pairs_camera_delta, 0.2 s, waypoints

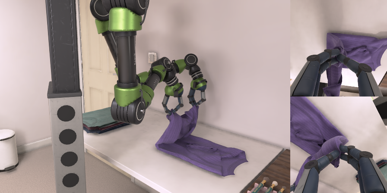R 132 77 1210, -6 95 30, -99 -3 -12, 0, tips 0 -7 141, 12 10 144, -12 9 144. L 278 44 1341, -6 95 29, 70 25 -67, 0, tips 0 4 140, 12 -6 144, -12 -6 144. Base. Camera 590, 1 -97 -25

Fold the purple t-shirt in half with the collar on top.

R: position x=-3 y=-2 z=+4 rotation rx=-0.3 ry=+0.1 rz=-0.2 thumb thumb_x=+0 thumb_y=+17 thumb_z=-9 index index_x=+0 index_y=-15 index_z=-7 middle middle_x=+0 middle_y=-15 middle_z=-7 | L: position x=-3 y=-1 z=+4 rotation rx=-0.3 ry=+0.0 rz=-0.2 thumb thumb_x=+0 thumb_y=-16 thumb_z=-9 index index_x=+0 index_y=+15 index_z=-7 middle middle_x=+0 middle_y=+15 middle_z=-8 | base forward=+0 left=+0 turn_left=+0.0
